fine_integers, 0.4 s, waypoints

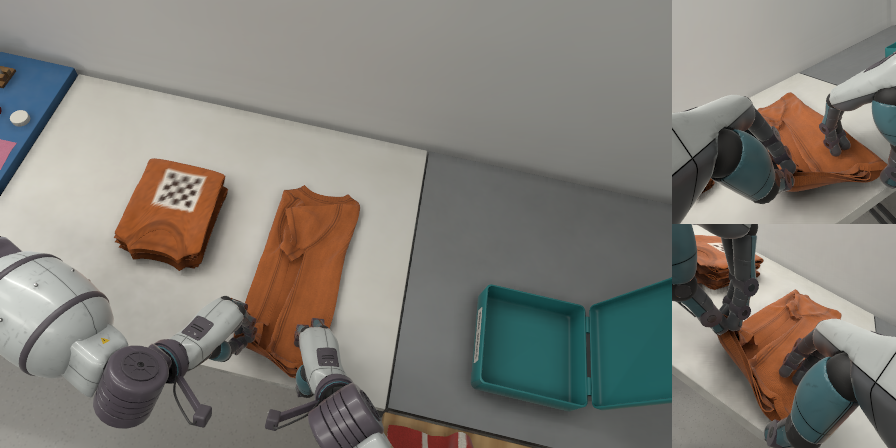R 528 -334 26, 2 20 -98, 99 13 5, 62, tips 21 17 153, 30 99 155, 6 99 155. L 543 -220 80, 15 -26 -96, -95 23 -21, 0, tips 21 -51 152, 30 -64 153, 6 -66 154. Base. Camera 311 -360 986, 48 1 -88, 15 -99 7
52805,-33392,2638,-19872,-22719,-2522,6201,2098,1700,15321,3033,9936,15494,559,9945,15473,54332,-22003,7965,18653,-24368,4616,0,2088,-5079,15231,3011,-6406,15316,632,-6643,15381,0,0,0

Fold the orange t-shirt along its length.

53100,-33371,2294,-19893,-22750,-2583,5450,2100,2093,15319,2962,9494,15496,561,9601,15471,54328,-22002,7965,18652,-24368,4616,50,2267,-5990,14923,2903,-6109,15130,648,-6435,15304,18,-5,2
